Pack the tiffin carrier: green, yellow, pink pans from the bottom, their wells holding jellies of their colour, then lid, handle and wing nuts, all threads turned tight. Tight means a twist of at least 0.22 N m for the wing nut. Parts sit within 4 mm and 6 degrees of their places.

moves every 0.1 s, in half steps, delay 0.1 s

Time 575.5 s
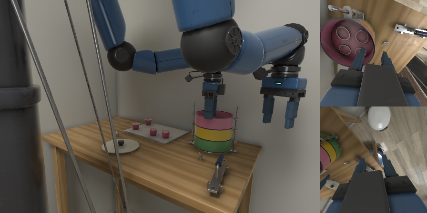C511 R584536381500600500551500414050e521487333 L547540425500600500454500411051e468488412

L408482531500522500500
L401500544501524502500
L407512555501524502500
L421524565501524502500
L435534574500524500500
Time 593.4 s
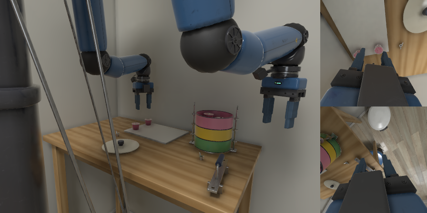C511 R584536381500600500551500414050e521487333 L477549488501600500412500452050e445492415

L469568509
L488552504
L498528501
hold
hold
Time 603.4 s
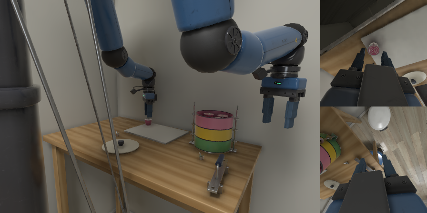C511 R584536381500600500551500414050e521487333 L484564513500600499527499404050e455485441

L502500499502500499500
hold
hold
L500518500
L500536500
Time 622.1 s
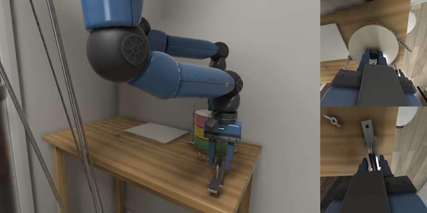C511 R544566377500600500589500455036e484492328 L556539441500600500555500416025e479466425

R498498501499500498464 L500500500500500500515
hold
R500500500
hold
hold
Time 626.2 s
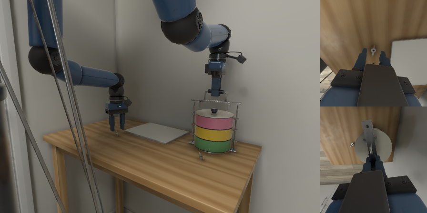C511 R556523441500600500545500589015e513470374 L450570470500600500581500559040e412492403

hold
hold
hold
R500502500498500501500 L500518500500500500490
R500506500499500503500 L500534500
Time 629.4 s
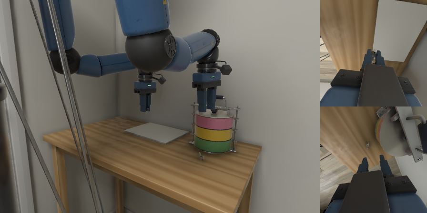C511 R542536415507600503581492558036e494488347 L486544462500600501566500575015e422492415

R489596487504530494500 L591460479500488500500
R491596488505530496500 L591460479500486500500
R495590493505528496500 L591460481499486498500
R496574495503520497500 L591460481497488499500
R497552499501512497500 L593462478500488500500
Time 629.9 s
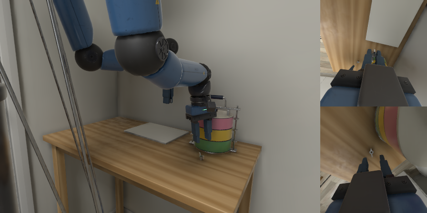C511 R539563412512599504594487532036e491490343 L512533456500600501556500583015e440488423

R500526500 L593468478500488500500
R500506500500502500500 L587476481499488498500
L565496485499490498500
L538516492500494500500
L516516496
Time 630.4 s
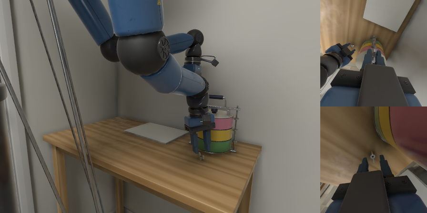C511 R539570412513599503596486526036e492489344 L535527451500600500546500589015e460480426

hold
hold
hold
hold
hold
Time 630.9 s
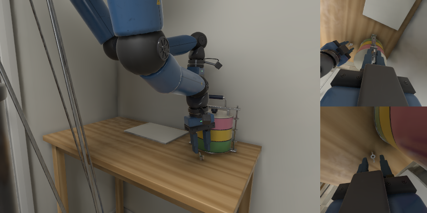C511 R539570412513599503596486526036e492489344 L537529451500600500546500589015e462479426

hold
hold
L500502500
L500506500
L500508500
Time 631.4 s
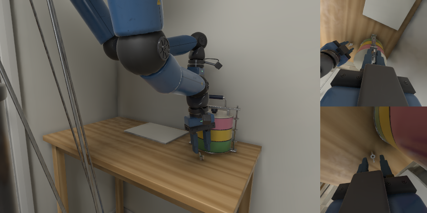C511 R539570412513599503596486526036e492489344 L537529451500600500546500589015e462479426

L499510498
L499510498
L500510500
L500506500
hold
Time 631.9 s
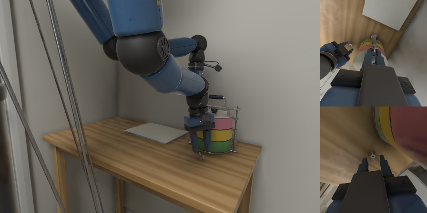C511 R539570412513599503596486526036e492489344 L537532451500600500546500589015e461479426

hold
R500520500500500500494
R502536499
R502534499
R500522500
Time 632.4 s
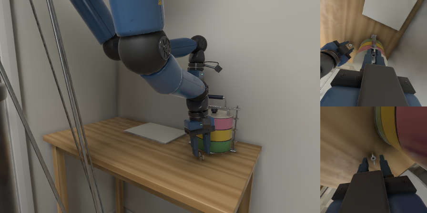C511 R539574412513599503596486526030e493489345 L537532451500600500546500589015e461479426

R500510500
hold
hold
R500500500502500499470
hold
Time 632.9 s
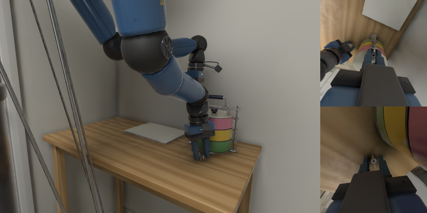C511 R539577412513599503596486526030e493489346 L537532451500600500546500589015e461479426

R500498500500500500500
hold
hold
hold
R498496501
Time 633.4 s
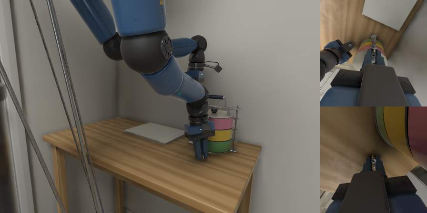C511 R539577412514599504596486526015e493489346 L537532451500600500546500589015e461479426

R500478500
R502454499
R512430502
R525414503
R541408505
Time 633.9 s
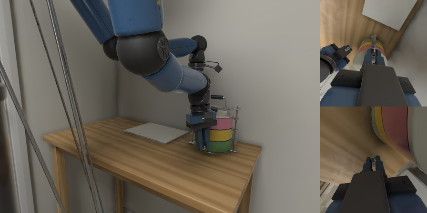C511 R541565412514599504595486526015e492489344 L537532451500600500546500589015e461479426

R553412509
R563418512
R566422510
R569426511497492503500
R570428513496484506500
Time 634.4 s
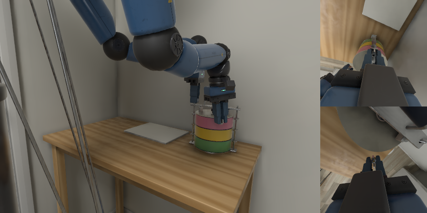C511 R557542414513599504595487527015e498487348 L537532451500600500546500589015e461479426

R570430519497480508500
R566434530496476510500
R552452548496474510500
R535474566496474510500
R518500557497480508500
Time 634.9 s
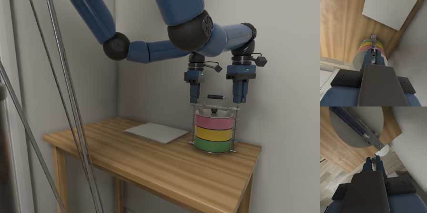C511 R574526424503600501588497547015e516476363 L537532451500600500546500589015e461479426

R507518538499488503500
R500518517500494500500
R500506504500498500500
hold
hold
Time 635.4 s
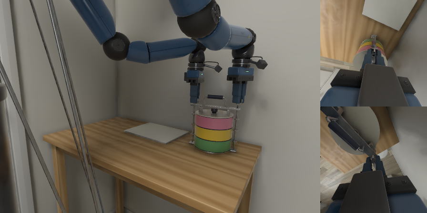C511 R575528431500600500584500555015e522467371 L537532451500600500546500589015e461479426

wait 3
R499500498499500503500
R500502500
R500502500499500503500
R500502500
R500504500
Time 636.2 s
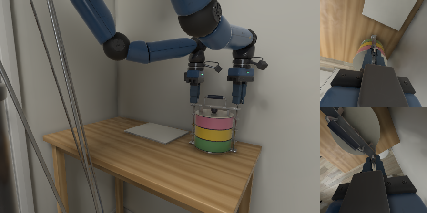C511 R575529431498600499584502555015e523466372 L537532451500600500546500589015e461479426

R500508500
R500510500
R500510500
hold
hold
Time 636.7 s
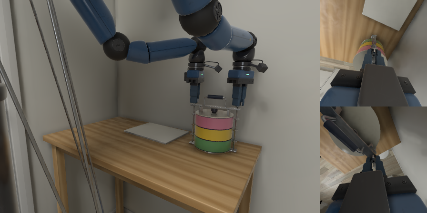C511 R576531431498600499584502555015e523466372 L537532451500600500546500589015e461479426

hold
R497498499500504500510 L498500501498502501510
R497498499500508500500 L498500501498508501500
R498498501500516500500 L498500501500516500500
R498498501500528500500 L498500501500528500500
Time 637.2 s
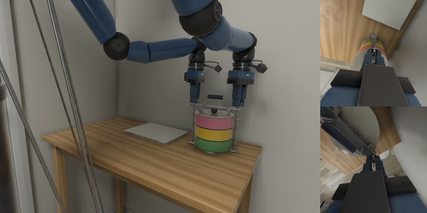C511 R576532431498600499586502551015e523466372 L537532451499600499549501587015e461479426

R498498501499552498500 L500498500500552500500
R499500498497572499492 L500498500500574500492
R499500498498586501500 L500500500500590500500
R500500500499596498500 L500500500500600500500
R500500500499600498500 L500500500499606498500
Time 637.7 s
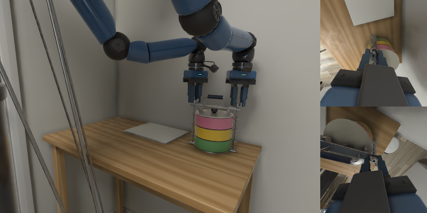C511 R575531431498600499600501491021e523466372 L537532451499600500591501540025e462479426

R499500498498600501500 L499498498497606499500
R499500498498600501500 L500498500498606501500
R500500500499600498500 L500500500500606500497
R500500500499600498500 L499500498500606500500
R500498500497600499500 L499500498500606500500
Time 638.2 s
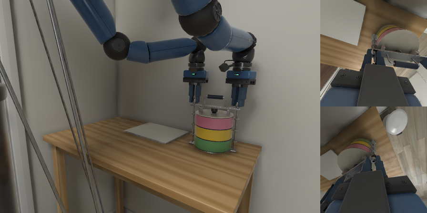C511 R575532431499600499551500414017e523466372 L537532451500600500583500444016e462479426

R502498499497602499500 L498500501500608500500
R502500499499602498500 L498500501498608501500
R499500498499600498500 L498500501498606501500
R499500498497600499500 L498500501500606500500
R499500498497600499500 L498500501500606500500
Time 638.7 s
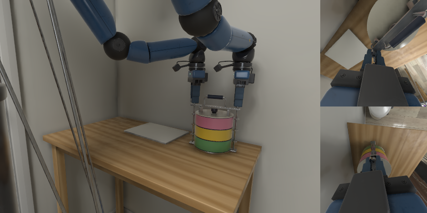C511 R575532431499600499459499409017e523466372 L537532451499600499497499400015e462479426

R499498498499600498500 L498500501500606500500
R499498498499600498500 L498500501499608498500
R499500498497600499500 L500500500499608498500
R497500499497600499500 L500500500500606500500
R498500501499600498500 L500500500500606500500
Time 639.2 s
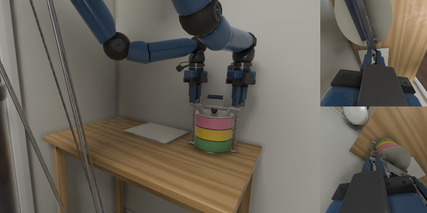C511 R576532431499600499402498480017e523466372 L537532451499600499413499450015e461479426

R498500501499600498500 L500500500500606500500
R498500501500594500500 L500498500499606498500
R500498500500560500500 L500498500497608499500
R500498500 L498500501500608500500
L498500501500606500500
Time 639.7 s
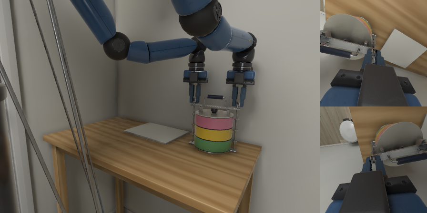C511 R575532431498600499414499551017e523466372 L537532451499600499412500547015e462479426

R500498500500500500500 L498500501500598500500
L498500501500562500500
L498500501500522500500
hold
hold
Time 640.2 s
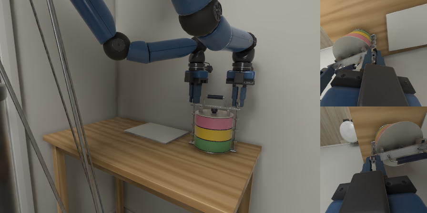C511 R575532431498600499414499551017e523466372 L537532451499600500452500587015e461479426

R500500500500488500526 L498500501500488500527
R500500500500472500500 L498500501500472500500
R500500500500440500500 L498500501500438500500
R500498500501408502500 L500500500501406502500
R498498501503394501500 L500498500501394502500
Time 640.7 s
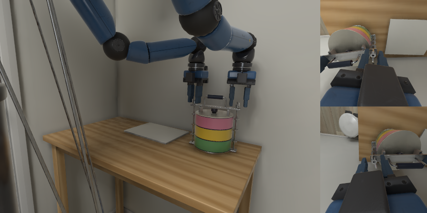C511 R576532431499600499402499520043e523466372 L537532451499600499425500566035e461479426

R500500500503392501500 L500498500502392499500
R499500498501390502500 L500498500502390499500
R499498498501390502500 L499500498501390502500
R498500501503392501500 L500500500501392502500
R498500501503392501500 L500500500500392500500
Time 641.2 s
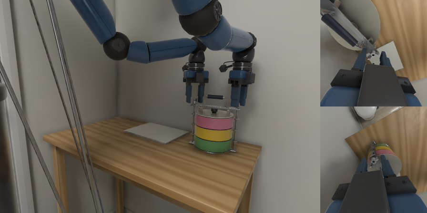C511 R575532431499600499433498426043e523466372 L537532451499600500405499470042e461479426

R500500500501390502500 L500498500500390500500
R500500500501390502500 L500498500500390500500
R500498500503392501500 L500500500503392501500
R499498498503392501500 L499500498503392501500
R499500498501390502500 L499498498500390500500
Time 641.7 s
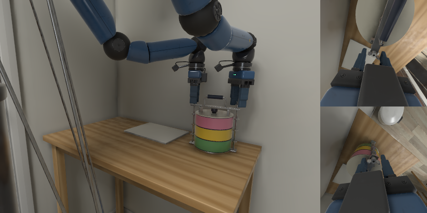C511 R575532431498600499529500404043e523466372 L537532451499600500477500403042e462479426

R500500500501390502500 L500498500500390500500
R500498500503392501500 L500500500500392500500
R500498500503392501500 L500500500500392500500
R500500500502390499500 L498500501500390500500
R500500500502390499500 L500500500501390502500
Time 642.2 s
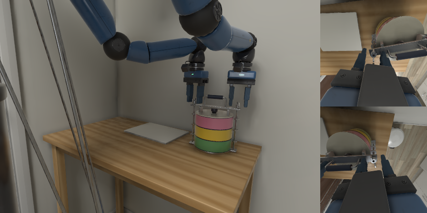C511 R576532431498600499597501476043e523466372 L537532451499600499572500431042e461479426

R497500499501392502500 L499500498501392502500
R500498500501392502500 L499498498502392499500
R500498500503390501500 L500498500502390499500
R500500500503390501500 L500500500500390500500
R499500498501392502500 L500500500500392500500
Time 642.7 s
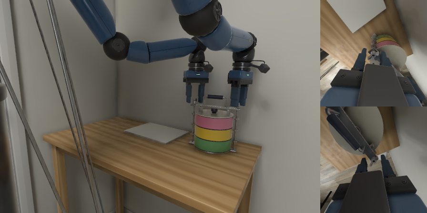C511 R575532431498600499570502572043e523466372 L537532451499600500596501527042e461479426

R500498500500392500500 L498500501501392502500
R500500500502390499500 L498500501501390502500
R498500501503390501500 L500498500502390499500
R500500500503392501500 L500498500502392499500
R500498500501400502500 L499500498500400500500
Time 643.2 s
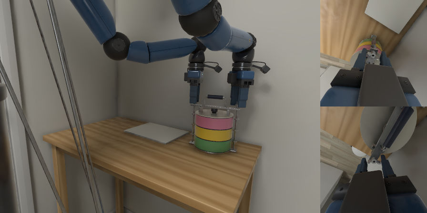C511 R575532431499600499474501597043e523466372 L537532451499600500526500597042e461479426

R499498498501436502500 L499500498500436500500
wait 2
R500500500500500500500 L500500500500500500500
hold
R500500500500500500474 L500498500500500500474
R500500500500504500500 L500498500500504500500
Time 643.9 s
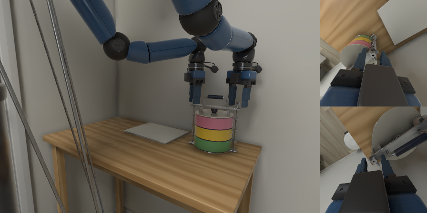C511 R575532431498600499439500580043e523466372 L537532451499600499488500599042e461479426

R500498500499508498500 L500498500500508500500
R500498500499516498500 L500500500500516500500
R499500498500530500500 L498500501500528500500
R499500498500552500500 L500500500500550500500
R499500498499572498500 L500500500500572500500
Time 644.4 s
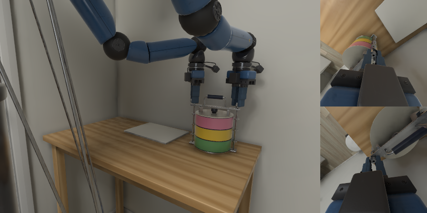C511 R575532431499600499451500587017e523466372 L537532451499600499500501600017e462479426

R499500498497588499500 L500500500500590500500
R500500500498598501500 L500500500500598500500
R500500500499602498500 L500500500499602498500
R500500500499602498500 L500500500497602499500
R499500498497602499500 L500498500498602501500
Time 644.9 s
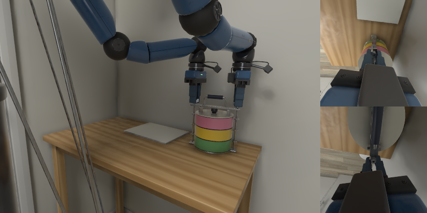C511 R575532431499600499531501595017e523466372 L537532451499600500574501567017e461479426

R499500498497602499500 L500498500500604500500
R499498498497602499500 L500500500499602498500
R499498498499604498500 L500500500499602498500
R500500500499604498500 L500500500500604500500
R500500500498602501500 L500498500500602500500
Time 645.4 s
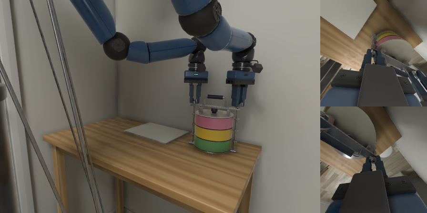C511 R575532431499600499596501528017e523466372 L537532451500600499597500476017e461479426

R500500500498602501500 L499498498500602500500
R500500500499602498500 L498500501500602500500
R500498500499602498500 L498500501498604501500
R500498500499602498500 L498500501498604501500
R500500500497604499500 L500500500500602500500
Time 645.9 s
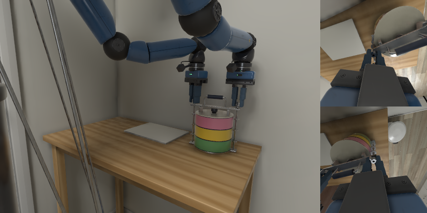C511 R575532431499600499577500437017e523466372 L537532451499600499535500406017e462479426

R500500500497604499500 L498500501500602500500
R500500500499602498500 L498500501500602500500
R500500500499602498500 L500500500499602498500
R502500499499602498500 L500500500499602498500
R500498500499604498500 L500500500500604500500
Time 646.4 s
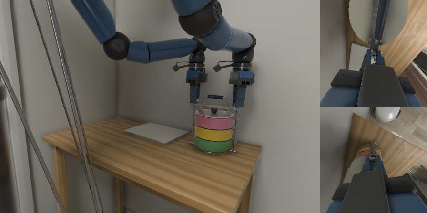C511 R575532431499600499491499400017e523466372 L537532451499600500443499418017e461479426

R499498498500604500500 L500500500500604500500
R499500498498602501500 L500500500498602501500
R499500498497602499500 L500498500500602500500
R500500500497602499500 L500498500499602498500
R500500500499602498500 L499500498499604498500
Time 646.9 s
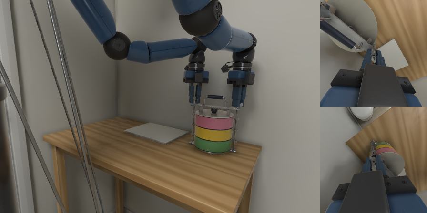C511 R575532431498600499413498452017e523466372 L537532451499600500400499502017e462479426

R500498500499602498500 L499500498500604500500
R500498500499602498500 L499500498500602500500
R500500500497596499500 L500500500498594501500
R500500500497560499500 L498500501498560501500
R500498500500522500500
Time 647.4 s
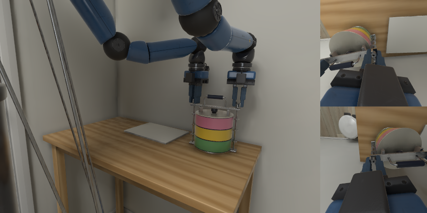C511 R575532431498600499410499543017e523466372 L537532451499600500443500582017e462479426

hold
L500498500
R500500500500496500525 L500498500502498499526
R500500500500488500500 L500498500502490499500
R500500500500474500500 L498500501500474500500
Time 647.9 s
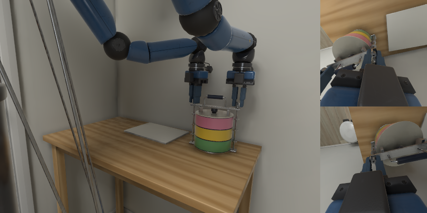C511 R575532431498600499414499551017e523466372 L537532451499600500451500587016e462479426

R499500498502440499500 L500500500500440500500
R499498498503408501500 L500500500500408500500
R500498500501394502500 L499498498500394500500
R500500500501392502500 L499498498501390502500
R498500501503390501500 L500500500501390502500
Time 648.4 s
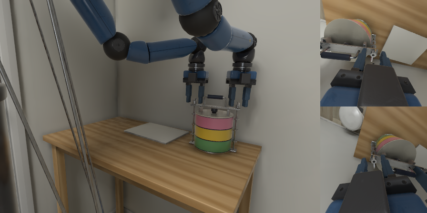C511 R576532431498600499401498489042e523466372 L537532451499600499409500541043e461479426

R500500500503390501500 L500500500502392499500
R500500500503390501500 L500500500502392499500
R499498498503390501500 L499500498501390502500
R499498498500392500500 L500498500501390502500
R500500500500392500500 L500498500500390500500
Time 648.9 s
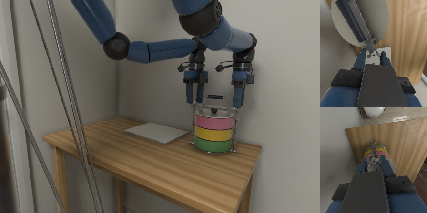C511 R575532431498600499459499409042e523466372 L537533451499600500418499442043e462479426

R498500501501392502500 L500500500500392500500
R500498500503392501500 L498500501500392500500
R500498500503390501500 L498498501502392499500
R500500500501390502500 L499498498503390501500
R500500500501392502500 L499500498501390502500
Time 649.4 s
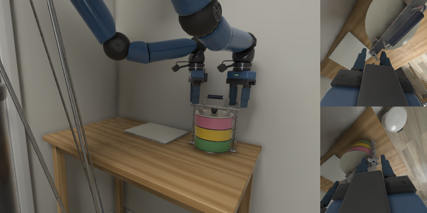C511 R576532431499600499557500418042e523466372 L537532451500600500508500400043e461479426

R500498500503392501500 L500500500500392500500
R499500498503390501500 L500500500500392500500
R499500498500390500500 L500500500500390500500
R500498500500392500500 L500500500500390500500
R498498501501392502500 L500498500500392500500
